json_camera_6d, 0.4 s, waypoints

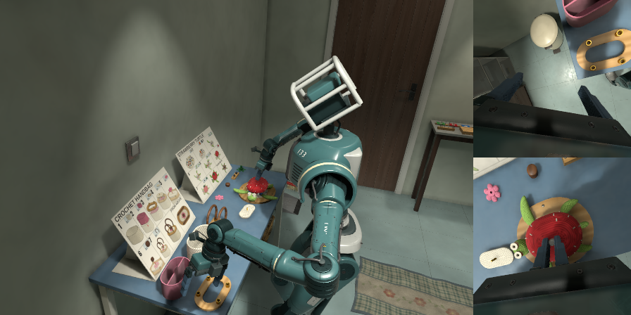R 117 107 1813, -27 80 54, 46 -39 80, 10. L -111 397 1026, -31 89 33, 76 2 65, 110. Base. Camera 1003, 2 -90 -45
{"right": {"position": [0.117, 0.107, 1.813], "rotation": [-0.846, -0.463, 0.265, 0.463, -0.390, 0.796], "gripper": 0.010}, "left": {"position": [-0.111, 0.397, 1.026], "rotation": [-0.576, -0.451, 0.682, 0.757, 0.019, 0.653], "gripper": 0.110}, "base": [0.000, 0.000, 0.000]}

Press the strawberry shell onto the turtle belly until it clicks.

{"right": {"position": [0.117, 0.114, 1.816], "rotation": [-0.849, -0.460, 0.259, 0.455, -0.391, 0.800], "gripper": 0.000}, "left": {"position": [-0.111, 0.397, 1.026], "rotation": [-0.576, -0.451, 0.682, 0.757, 0.020, 0.653], "gripper": 0.110}, "base": [0.000, 0.000, 0.000]}
